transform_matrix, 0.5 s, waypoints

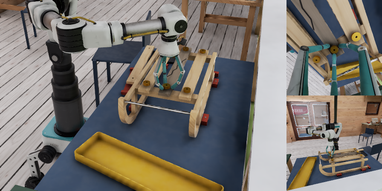R 602 -264 189, 0 0 -100, 40 -92 0, 37, tips 0 -25 199, 22 12 199, -22 12 199. Base. Camera 795 -1445 907, -20 82 -54, 97 24 1
matrix: 0.916 0.401 0.000 0.602 0.401 -0.916 0.004 -0.264 0.001 -0.003 -1.000 0.189; gripper: 0.037; thumb: 0.000 -0.025 0.199; index: 0.022 0.012 0.199; middle: -0.022 0.012 0.199
base: 0.000 0.000 0.000

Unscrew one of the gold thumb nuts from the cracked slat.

matrix: 0.717 -0.697 0.002 0.602 -0.697 -0.717 -0.004 -0.265 0.004 0.002 -1.000 0.189
